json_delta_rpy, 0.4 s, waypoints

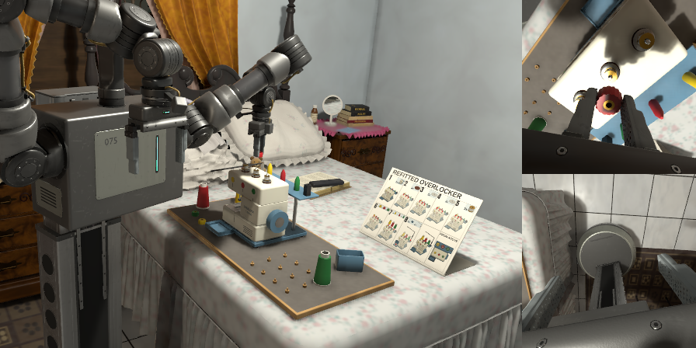R 372 -111 1222, 0 0 -100, 0 -100 0, 110. L 20 662 1031, 1 0 -100, -25 97 0, 29. Base. Camera 1148 -764 1529, -58 75 -30, 77 63 7

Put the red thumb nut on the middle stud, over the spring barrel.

{"right": {"position": {"x": 0.6, "y": 0.6, "z": -0.1}}, "left": {"position": {"x": -5.4, "y": -1.7, "z": -5.8}, "rotation": {"roll": 0.0, "pitch": 0.6, "yaw": 3.7}, "grip": 0.00}, "base": {"forward": -0.3, "left": 0.0, "turn_left": 0.0}}
